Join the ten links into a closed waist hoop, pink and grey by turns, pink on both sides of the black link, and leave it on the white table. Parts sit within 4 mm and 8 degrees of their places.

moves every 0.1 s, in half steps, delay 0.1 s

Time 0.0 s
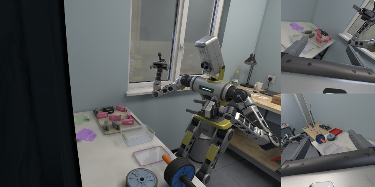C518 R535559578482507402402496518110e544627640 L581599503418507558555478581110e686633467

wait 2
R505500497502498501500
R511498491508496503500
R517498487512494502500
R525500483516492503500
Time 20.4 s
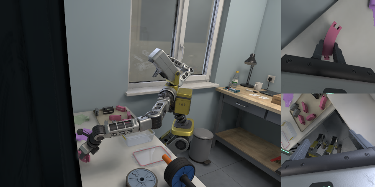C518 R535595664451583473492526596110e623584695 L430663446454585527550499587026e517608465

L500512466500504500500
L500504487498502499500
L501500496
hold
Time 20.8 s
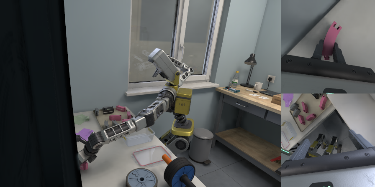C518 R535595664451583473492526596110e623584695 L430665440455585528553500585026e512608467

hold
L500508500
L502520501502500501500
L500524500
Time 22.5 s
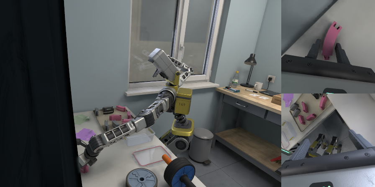C518 R535595664451583473492526596110e623583695 L430668440455585528552500585042e513609467

L503418530500506500500
L505426561500512500500
L509452594500518500503
L511476615500522500500
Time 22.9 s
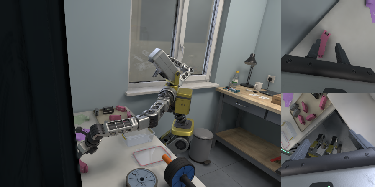C518 R535595664451583473492526596110e623583695 L431653449456585531558500582043e522607464

L513492622501522498500
Re500500500 L512500624501522498500e518508495
L512500624500524500500
L512500624500524500500
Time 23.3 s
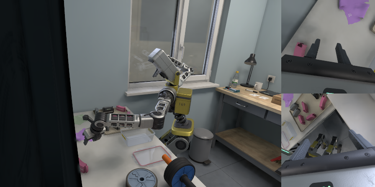C518 R535595664451583473492526596110e623583695 L434651475462585536570500572045e526608462

L512502624501524498500
L512500624503524499500
L513500622502524501500
L513500622500524500500
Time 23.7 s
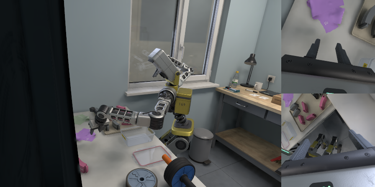C518 R535595664451583473492526596110e623583695 L437651502470585543581500558045e523607463

L513500622500524500500
L513500622500526500500
L513500620500526500500
Re500500500 L513504616500524500500e440486529
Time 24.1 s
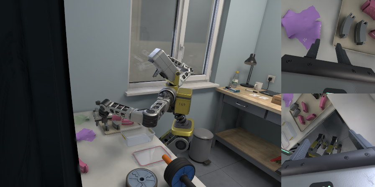C518 R535595664451583473492526596110e623583695 L439651528478585547591500542045e512606467

L511508607500520500500
L508510585500514500500
L507516557501508498500
L503510530
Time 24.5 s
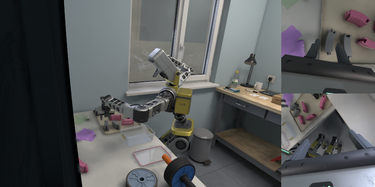C518 R535595665451583473492526596110e623583695 L441653549484586549595500530045e502604473

hold
hold
L500500500
hold
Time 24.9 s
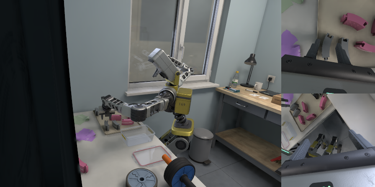C518 R535595664451583473492526596110e623583695 L442654551485586549596500529045e501604474

L500512500
L501528498
L501544498
L500552500
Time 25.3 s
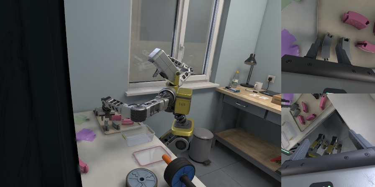C518 R535595664451583473492526596110e623583695 L442660551485586549596500529045e501605474

L500548500499502502500
L500540500
L500526500500500500500
hold
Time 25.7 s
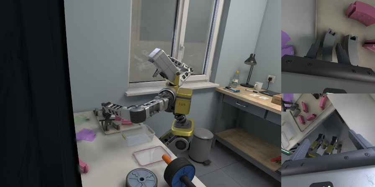C518 R535595664451583473492526596110e623583695 L442668551485586549596500529045e500607474

hold
L498498499500500500460
L498500499500500500460
L500500500500500500490
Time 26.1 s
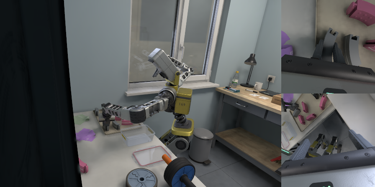C518 R535595664451583473492526596110e623583695 L442668551485586549596500529026e500607475

L500500500500500500490
L500500500500500500490
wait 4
L500480500
L501456496500498500500
L502428480500494500500
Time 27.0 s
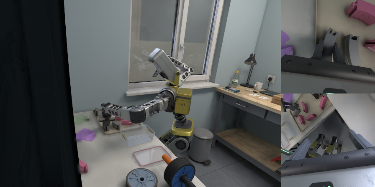C518 R535595664451583473492526596110e623583695 L442666551485586549596500529026e501606474

L502416456500488500500
L505436422500478500500
L506468392500468500500
L507490376500464500500
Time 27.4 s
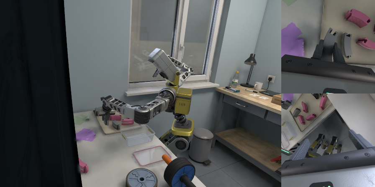C518 R535595665451583473492526596110e623583695 L442651539479586547591500541026e513606467

L506498372500462500500
L506502372500462500500
Re500500500 L506502372500462500500e571518483
L506500372499462497500e563520489
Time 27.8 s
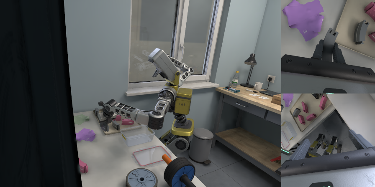C518 R535595664451583473492526596110e623583695 L444651511466585540576500565026e531609461

L506500373500462500500e555516493
L508502372500462500500e550510495
L509502370500462500500e543508497
L507502370498462499500e530506499
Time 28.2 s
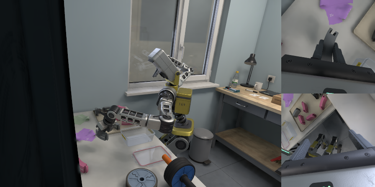C518 R535595664451583473492526596110e623583695 L445651483457585529555500583026e542612460

L506502372498460499500e525504500
L508504372500460500500e515504501
L511506371500460500500e506504500
L508510379498462499500
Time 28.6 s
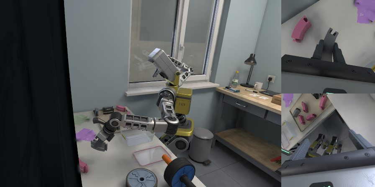C518 R535595664451583473492526596110e623583695 L447652455451586515529499596026e545613460

L507514389498468499500
L504514417497478501500
L505514447499488502500
L502508475
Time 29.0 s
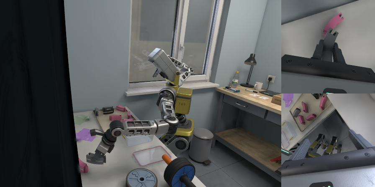C518 R535595664451583473492526596110e623583695 L449655434449586504508500600026e543612460

hold
hold
hold
L500500500
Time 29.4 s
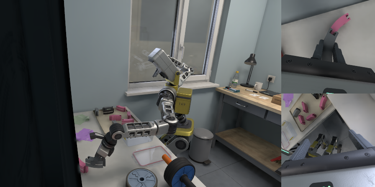C518 R535595664451583473492526596110e623583695 L449656432448585504507500600026e543612460

hold
L495502503499498497500
L484506510497494497500
L482510511
L490514505
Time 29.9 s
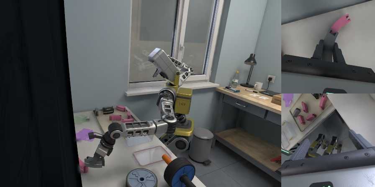C518 R535595664451583473492526596110e623583695 L446657434449586501505501600026e541611460

L498516499
L500516500
L500520500
L500528500e502506501
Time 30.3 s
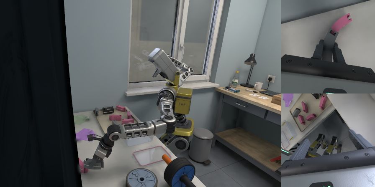C518 R535595664451583473492526596110e623583695 L446661434449586501505501600026e541611460

L500534500e499512502
L499534502e497510501
L498530499e497502501
L500526500e498498499
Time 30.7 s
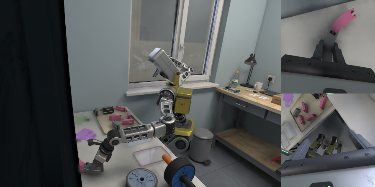C518 R535595664451583473492526596110e623583695 L446668434449586501505501600026e540613460

L500512500e500496500
hold
L500502500
hold
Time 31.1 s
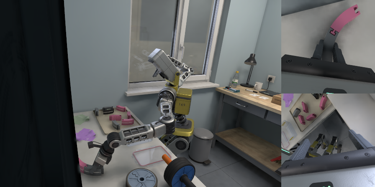C518 R535595664451583473492526596110e623584695 L446669434449586501505501600026e540612460

hold
L500502500500500500516
hold
hold
hold
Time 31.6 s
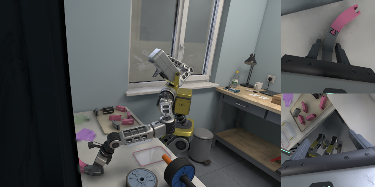C518 R535595664451583473492526596110e623584695 L446670434449586501505501600042e540612460

L500488500
L500470500
L501444511
L502420532500502500500e515496499
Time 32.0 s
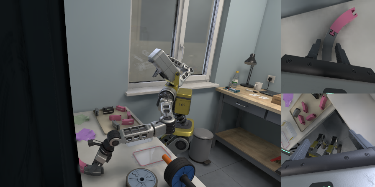C518 R535595664451583473492526596110e623584695 L446663435449586501505501600042e541612460

L505422563501504498500e519502500
L507448595501506498500
L506478618501508498503
L507494626501510498500
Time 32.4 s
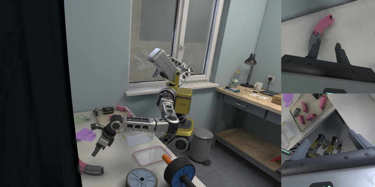C518 R535595664451583473492526596110e623583695 L447652453450586503509501600045e546611460

L506500628501510498500e506500500
L507502626501510498500e494500500
L507500626501510498500e485498499
L509500627501510498500e475498500
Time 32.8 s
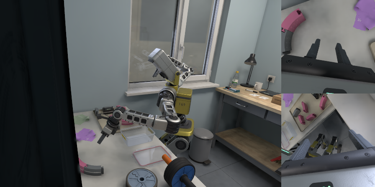C518 R535595664451583473492526596110e623583695 L449651481451587507516501599045e545611460

L508502629501510498500
L506502628501510498500
L507500626501510498500
L510500625501510498500
